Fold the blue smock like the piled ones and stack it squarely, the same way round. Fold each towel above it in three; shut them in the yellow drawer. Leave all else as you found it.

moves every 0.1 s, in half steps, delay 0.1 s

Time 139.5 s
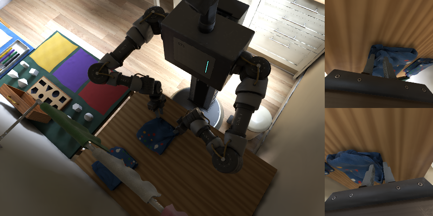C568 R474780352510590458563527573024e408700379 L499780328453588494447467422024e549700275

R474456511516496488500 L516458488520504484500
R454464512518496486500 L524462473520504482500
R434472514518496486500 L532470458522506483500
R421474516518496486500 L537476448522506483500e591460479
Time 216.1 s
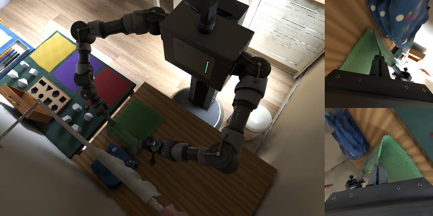C568 R404770339541568440485571569003e384690436 L444770308431568524429429497003e543689275

R523536529496500503500 L523538529496500503500
R523538529496500503500e502516514 L523536527
R519534525496500503500e502512512 L521534525498500504500
R517530522496500503500e503516510 L516530520496500503500
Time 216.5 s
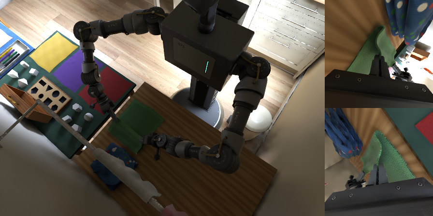C568 R409777345540567437483572567003e384693441 L448777314429567522431428499003e544695275

R514530518496500503500e504522515 L514530518496500503500
R512528516e504520515 L512528518496500503500
R509518511498500502500e503514508 L511520511
Re500502500
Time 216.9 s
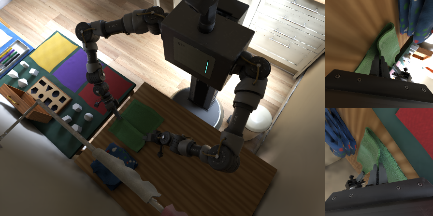C568 R412783349538566436482574565003e385697443 L451783318428566520433426501003e545701276

hold
hold
R500500500
hold
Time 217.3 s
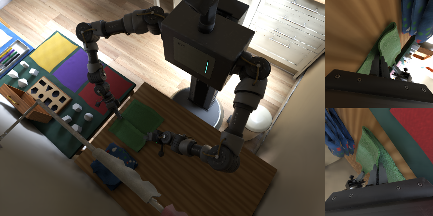C568 R413784349538566435481574565003e385697443 L452784319428566520433426502003e546702276

hold
L500498502
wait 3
R505502507 L503502504
R509504511 L509504511
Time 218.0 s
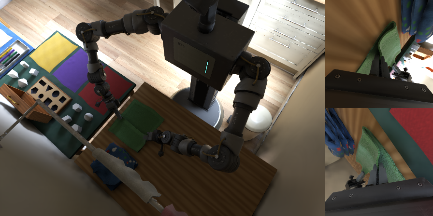C568 R412784349538566435481574565003e385697443 L452784319428566520433426502003e546702276

R507504511 L509504509
R503502504
L500500500
hold
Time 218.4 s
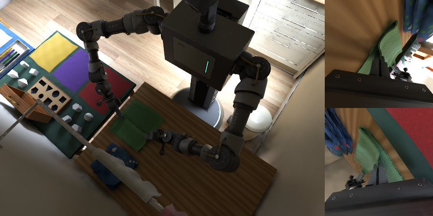C568 R414785351538566435481574565003e385698445 L453785320428566520433426501003e546702276

hold
hold
R500498500500500500517 L500498500500502500517
hold
hold
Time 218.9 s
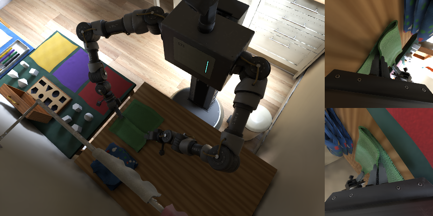C568 R414785351538566435481574565003e385698444 L453785320428566520433426502006e546702276

hold
hold
hold
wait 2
R493498507 L508498497
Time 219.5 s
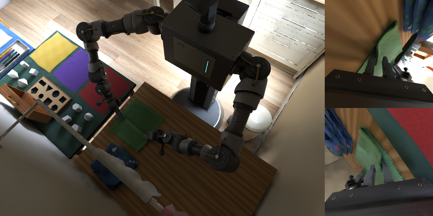C568 R414785351538566435481574565020e385698444 L453785320428566520433426502020e546702276

R482496518 L522498489e519492490
R472496527 L535496480e530488486
R472498531 L539496477e540498485
R480488534502498498500 L538488489502500498500e546500484
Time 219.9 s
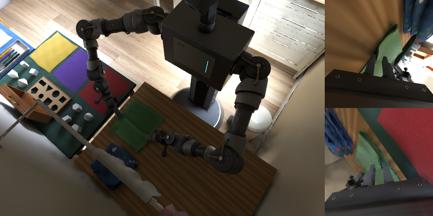C568 R410784355538566435482574565020e385697447 L458784317428566520433426502020e549701275

R498466536507498495500 L535470506509500493500e538488485
R511450540511500491500 L536452521513500492500e530466484
R519446543513500490500 L537444527513500490500
R514456534511500491500 L530454522511500491500
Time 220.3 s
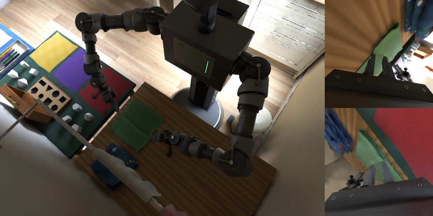C568 R409777362541568439484571569020e385692454 L465777319431568524430429497020e557698271

R508478517507500495500 L515478512
hold
hold
hold
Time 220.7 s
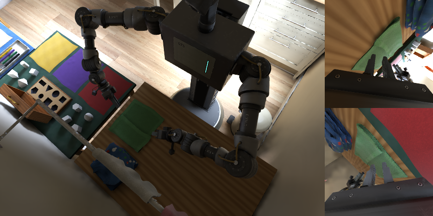C568 R411773366543569442487569571020e385688459 L468773321433569527428431495020e559693270

R509502505508510501520 L502504512501490490520
R519506510518520504500 L505508523502480482500
R523510513522526505500 L504508529501474478500
R523510513522526505500 L506510529501474478500
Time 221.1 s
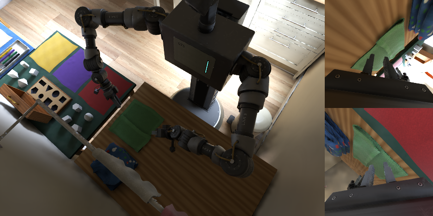C568 R413774367537574444492563577033e386688459 L468774324436574522423437488034e555692271

R523510513522526503500 L507510527501474478500
R525510513522526503500 L509510527503474478500
R526510515524526503500 L509508527501472478500
R526510515524526505500 L508510529501472476500e416468540
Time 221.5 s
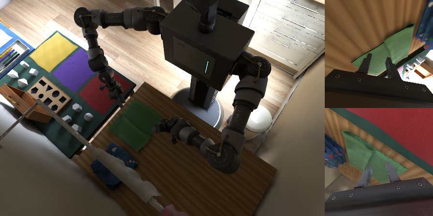C568 R418776370525583450506550586040e385687457 L470776329445583512418450472040e543689275

R522510515522526505500 L506510529501474476500e418470544
R524510515522526503500 L508510529503474476500e426474547
R524510515522526503500 L508508529503474478500e432478548
R526508515524526505500 L511508528501472478500
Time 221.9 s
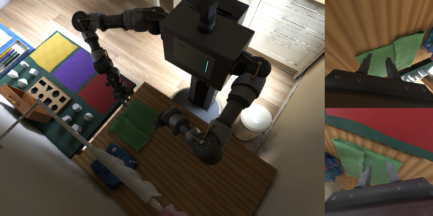C568 R423778373515590460522537590040e384687449 L471778335458590504418463456040e528684283

R526510517524526505500 L511510528501472476500
R524508515522526503500e502480416 L508508529501474478500
R524508515522526503500e505482412 L510510532503474478500
R524508515524526505500 L512508532503472478500
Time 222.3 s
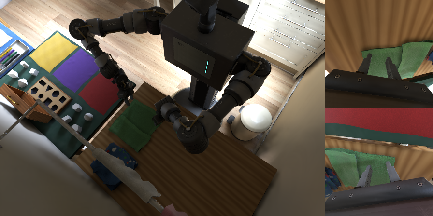C568 R427780376506596472537524590040e383685435 L473780341472596498423476441040e515681294

R528508518524526505500 L512508530503472476500
R528508518524528503500 L510508532501474476500
R526506517522528503500 L510508532501474476500
R524506517522524503500 L508506529500476480500
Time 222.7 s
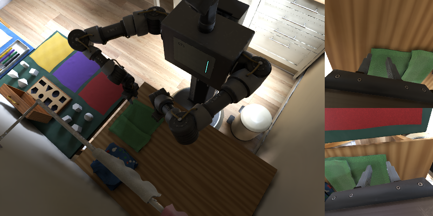C568 R433782379499599488553511584040e386682416 L475782347489599495433489427040e507681303

R515504510514516504500 L506504519501484488500
hold
R502500500
hold
